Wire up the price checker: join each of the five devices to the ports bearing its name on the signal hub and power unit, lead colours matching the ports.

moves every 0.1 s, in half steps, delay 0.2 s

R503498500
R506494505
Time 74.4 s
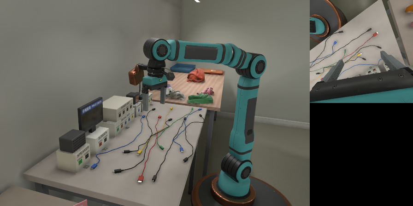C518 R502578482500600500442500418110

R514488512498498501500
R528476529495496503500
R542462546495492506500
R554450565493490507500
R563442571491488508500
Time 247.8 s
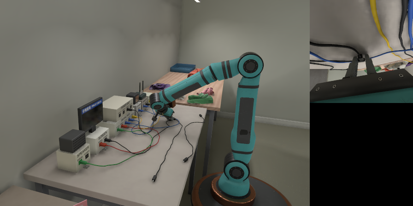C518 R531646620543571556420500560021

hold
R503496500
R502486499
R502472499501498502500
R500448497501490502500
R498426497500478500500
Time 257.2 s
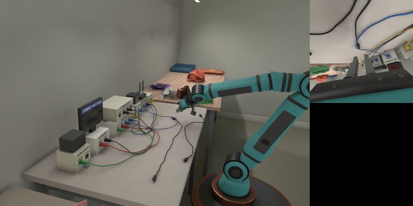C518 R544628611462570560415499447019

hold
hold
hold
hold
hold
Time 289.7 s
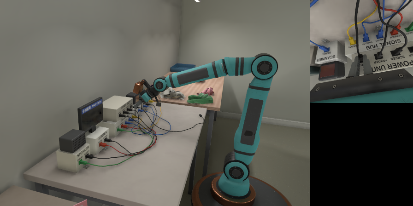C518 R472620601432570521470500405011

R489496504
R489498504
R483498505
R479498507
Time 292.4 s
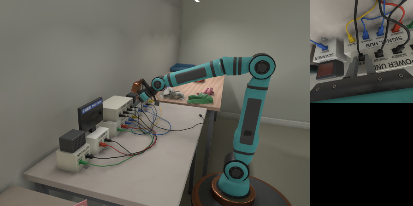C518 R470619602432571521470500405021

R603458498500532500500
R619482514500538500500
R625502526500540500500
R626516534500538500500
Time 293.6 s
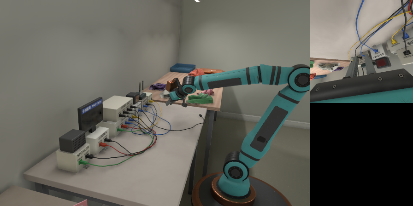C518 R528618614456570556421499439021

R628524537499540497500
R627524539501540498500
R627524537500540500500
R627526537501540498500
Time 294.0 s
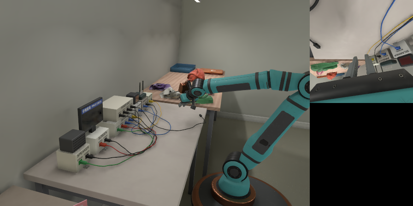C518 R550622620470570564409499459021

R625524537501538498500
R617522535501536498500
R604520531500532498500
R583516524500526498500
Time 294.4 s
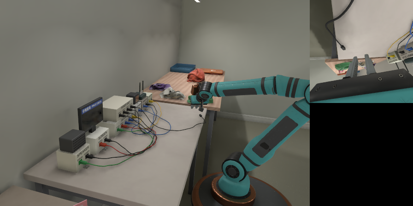C518 R572626627486570570402499481021

R558510517500518498500
R535506511500512498500
hold
hold
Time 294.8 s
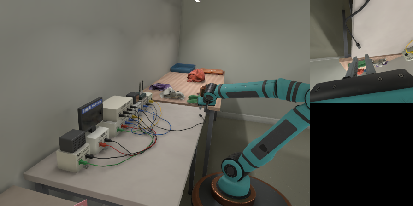C518 R586629631496570571400499496021

hold
hold
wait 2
R498500502
hold
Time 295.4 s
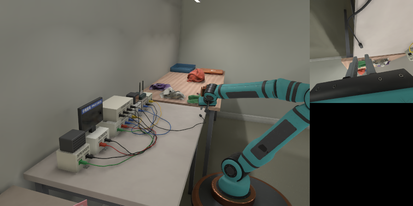C518 R587629631498570571400500497021

hold
hold
hold
R500506508
R500514518
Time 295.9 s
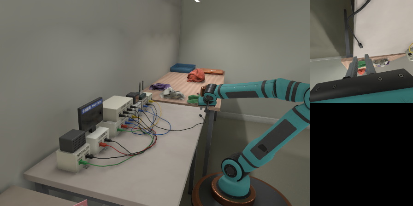C518 R587630632498570571400500497021

R499530534498498500500
R501542548
R501552552
R498554548500498500500
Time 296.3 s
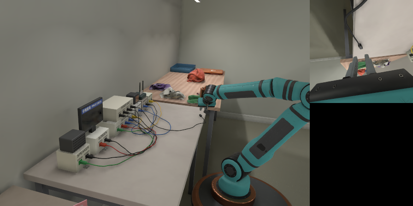C518 R587633635497571571400500497021

R499550534
R501544520
R502534508
R502520504
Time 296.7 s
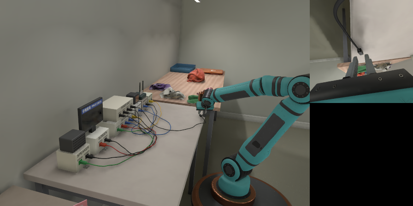C518 R586642643497571570400500496021

R500510502
hold
hold
hold
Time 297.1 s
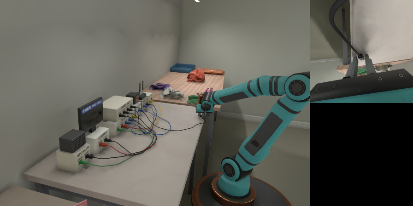C518 R587646644497571571400500496021

hold
hold
R502498498
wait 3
R500498500500500500479
hold
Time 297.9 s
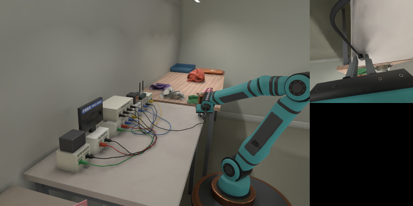C518 R587646644497571571400500496021

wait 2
R502498498
R502488498
R502474498500498500500
R500448496500494500500
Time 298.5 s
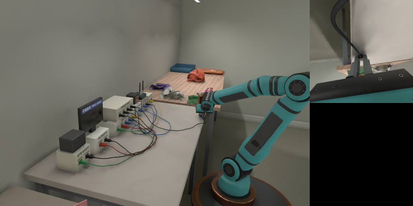C518 R587646644497571571400500496011

R500424496500488500500
R494402498500478500500
R486396505500468500500
R461416524502462500500
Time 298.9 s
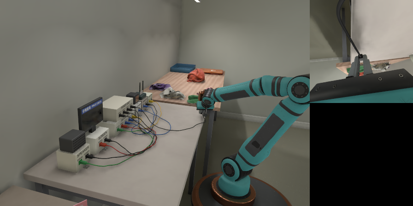C518 R587639643495571570400500493011

R438446547502458502500
R417480567502458500500
R407500577500460500500
R403512579500462500500
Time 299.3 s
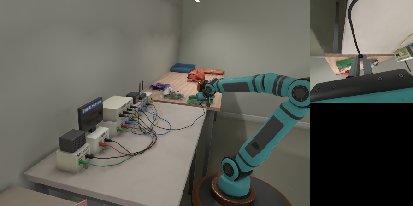C518 R581624647480571568404500472011

R402516580499462502500
R402516578501462503500
R401516579502462501500
R402516576502462501500
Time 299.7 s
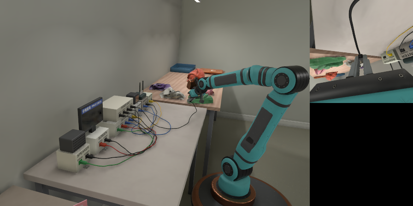C518 R564625660465571561413500450011

R403514577502462501500
R405514577502462501500
R403514577501462501500
R403514575501462501500
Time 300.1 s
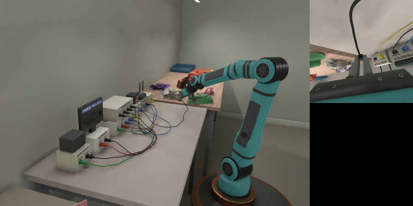C518 R547628675452571551427500431011

R403514574501462502500
R404516572501462502500
R406518567501464502500
R413522553499468503500
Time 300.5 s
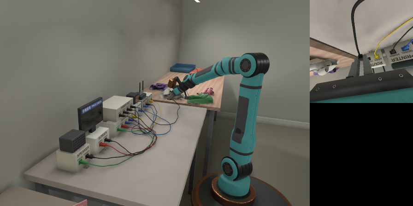C518 R529631688441571539445500417011

R421526538498472501500
R432524524500478500500
R444518516500484500500
R458508509
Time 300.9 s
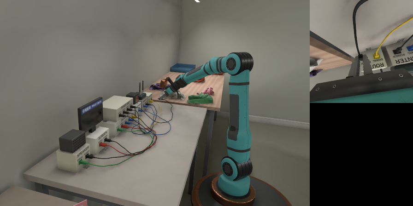C518 R513635699434571526463500407011

R474500505
hold
R496496499
hold
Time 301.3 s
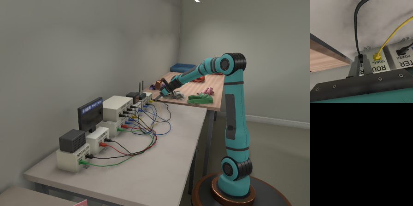C518 R505638702433571521469499405011

hold
hold
hold
R501496496
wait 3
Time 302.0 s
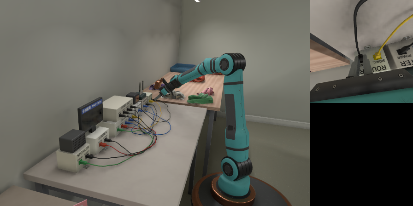C518 R504638702432571521469499405011

hold
R497498499500498500500
R494498500500494500500
R492498501
R490498501
R488496502
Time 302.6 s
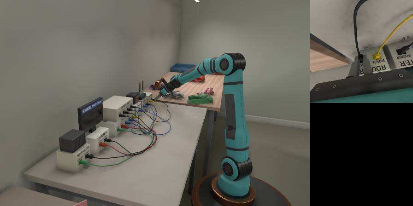C518 R504638702432571520470499404011

R486496502
R486496502
R486496502
R482496503
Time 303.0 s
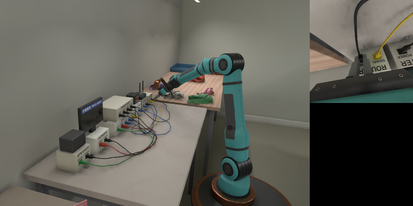C518 R502638702432571519472499404011

R482496503
R478496504503500503500
R476496505
R480496504
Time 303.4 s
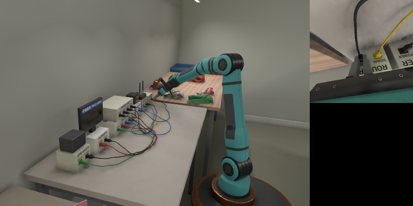C518 R501638703433572519472499404011

R480496504
R478496504
R499498498501500502500
hold
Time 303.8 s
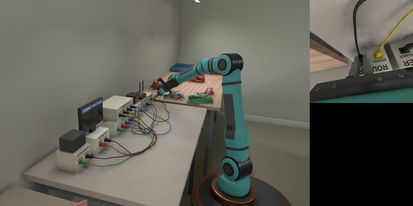C518 R500638703433572519472500404011

hold
hold
hold
hold
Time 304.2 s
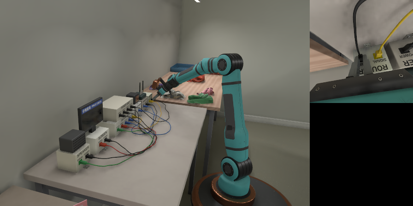C518 R500638703433572520472500404011

R496496495501500504500
R498496494
R500496494
R501496496501498502500
hold
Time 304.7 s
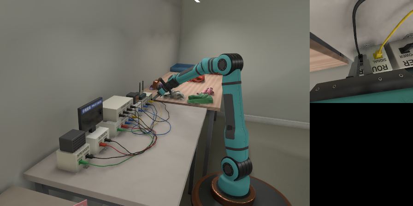C518 R500638703433571520471500404011

hold
hold
R500496494500500500515
hold
hold
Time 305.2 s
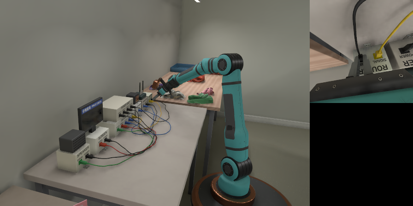C518 R500638703432571520472500404011

hold
R504494499
R511484495
R526466490
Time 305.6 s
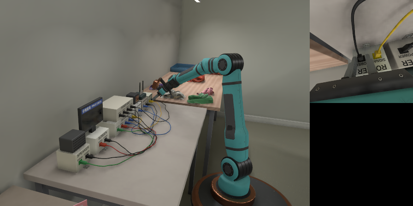C518 R500638703432571520471500404026

R549448481
R563434465
R563426437
R551428414
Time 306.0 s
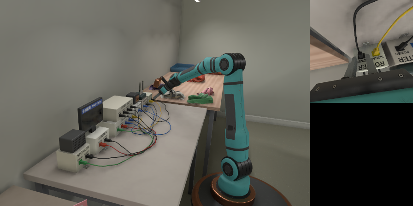C518 R504634702432571520471500404026

R538432395
R528438389
R524440384
R522440385
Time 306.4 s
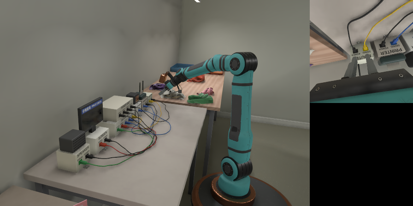C518 R514622689432570520471500404026

R521440383
R521442383
R522442385
R524440384
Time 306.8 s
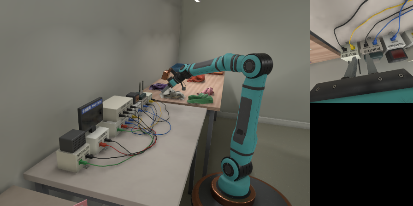C518 R518611668432571520471500404026

R522440385
R524440384
R521442383
R522440385
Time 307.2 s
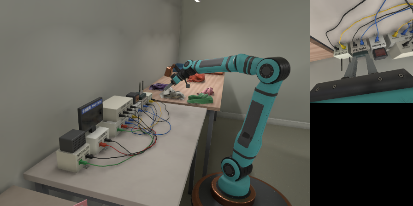C518 R522601648432571521471500404026

R522440385
R524442384
R524442384
R524442384
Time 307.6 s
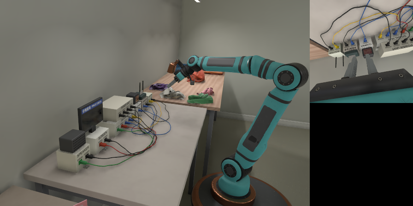C518 R525591628432571521471500404026

R522440385
R522440387
R522440385
R522442387
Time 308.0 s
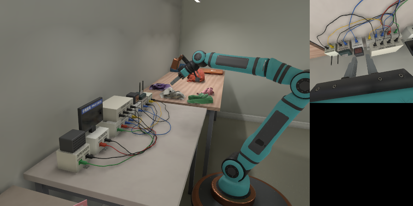C518 R529581607432571521471500404026

R521444391
R521448397
R518452407
R514460421
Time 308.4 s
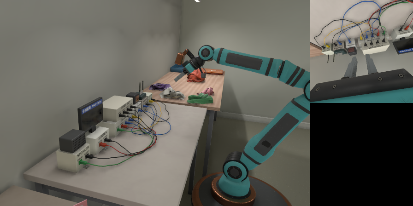C518 R533571587432571521471501404026

R508472443
R504482463
R501492481
R500496492
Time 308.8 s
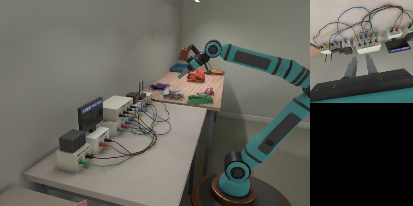C518 R536563573432570521471500404026

hold
hold
hold
hold
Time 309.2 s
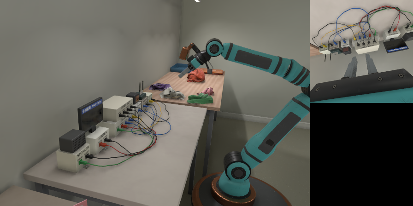C518 R536562571432571520471500404026

hold
R498502501
hold
hold
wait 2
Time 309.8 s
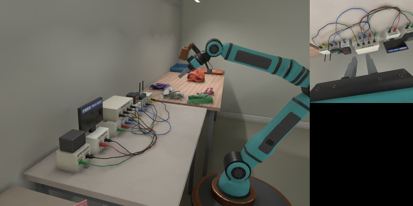C518 R536563571432571520472500404026

hold
hold
hold
hold
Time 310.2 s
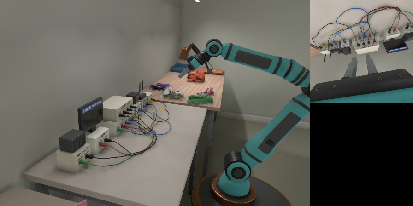C518 R536563571432571520471500404026

hold
hold
hold
hold
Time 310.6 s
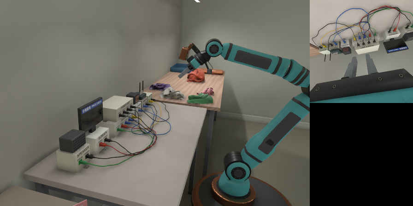C518 R536563571432571520471500404026

done
